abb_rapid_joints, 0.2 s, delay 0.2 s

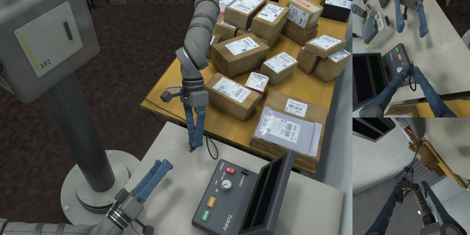R joints 43 43 -68 83 -24 63 -11, 524 -52 149, 6 98 17, -54 17 -82, 59. L joints 84 45 -92 114 -127 63 -64, 560 71 158, 37 -43 -82, -75 38 -54, 8. Camera 786 -348 878, -36 50 -79, 82 58 0
T_ROB_R: MoveAbsJ [43.1,43.3,-68.3,83.5,-24.1,63.4,-11.2], vmax, fine, tool0;
T_ROB_R: g_MoveTo 58.5;
T_ROB_L: MoveAbsJ [84.2,44.9,-91.5,113.8,-127.3,63.4,-63.7], vmax, fine, tool0;
T_ROB_L: g_MoveTo 8.3;

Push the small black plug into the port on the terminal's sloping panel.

T_ROB_R: MoveAbsJ [37.4,45.8,-61.4,87.5,-25.8,59.0,-27.4], vmax, fine, tool0;
T_ROB_R: g_MoveTo 121.8;
T_ROB_L: MoveAbsJ [91.2,38.8,-99.2,107.5,-131.4,69.3,-78.4], vmax, fine, tool0;
T_ROB_L: g_MoveTo 0.0;
